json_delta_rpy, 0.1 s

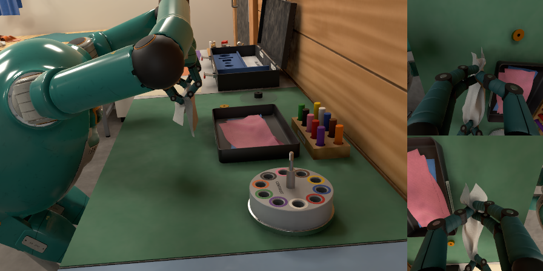R 410 -114 131, -1 0 -100, -100 8 1, 0, tips 0 -11 143, 12 4 142, -12 0 146. L 427 52 130, 1 1 -100, 100 -7 1, 0, tips 0 10 142, 12 -1 143, -12 -1 146. Base. Camera 381 -1054 433, 8 91 -40, 99 -11 -7

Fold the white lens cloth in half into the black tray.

{"right": {"position": {"x": 1.8, "y": -13.8, "z": -1.1}}, "left": {"position": {"x": 2.0, "y": -13.6, "z": -0.6}}}
